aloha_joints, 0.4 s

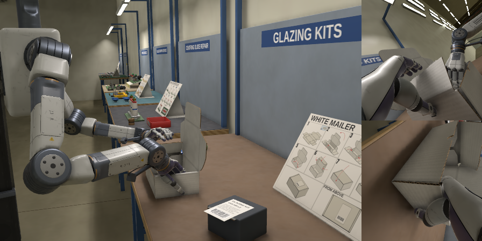R joints -17 33 -3 112 47 -46 -77, 447 -290 19, 54 -26 -80, 33 94 -8, 5, tips 15 36 123, 20 55 124, 4 56 124, -12 56 122, -27 56 109. L joints 26 17 -45 70 135 -57 -109, 491 -67 114, 6 -86 -51, 0 51 -86, 93, tips 14 6 125, 21 -100 126, 4 -103 125, -13 -99 122, -28 -100 105. Torso joints 846. Base. Camera -102 -1285 480, 48 86 -18, 87 -49 -3
[0.456, 0.302, -0.783, 1.218, 2.362, -0.998, -1.897, 0.96, 0.014, 0.006, 0.125, 0.021, -0.100, 0.126, 0.004, -0.103, 0.125, -0.013, -0.099, 0.122, -0.028, -0.100, 0.105, -0.295, 0.577, -0.050, 1.951, 0.814, -0.798, -1.349, 0.05, 0.015, 0.036, 0.123, 0.020, 0.055, 0.124, 0.004, 0.056, 0.124, -0.012, 0.056, 0.122, -0.027, 0.056, 0.109, 0.846, 0.000, 0.000, 0.000]

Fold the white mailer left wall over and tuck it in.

[0.497, 0.330, -0.840, 1.244, 2.287, -0.965, -1.838, 0.86, 0.015, 0.000, 0.127, 0.021, -0.097, 0.127, 0.004, -0.099, 0.125, -0.013, -0.096, 0.122, -0.028, -0.097, 0.107, -0.290, 0.573, -0.056, 1.937, 0.808, -0.797, -1.350, 0.00, 0.018, 0.053, 0.117, 0.020, 0.050, 0.122, 0.004, 0.055, 0.124, -0.013, 0.055, 0.121, -0.027, 0.057, 0.109, 0.846, 0.000, 0.000, 0.000]
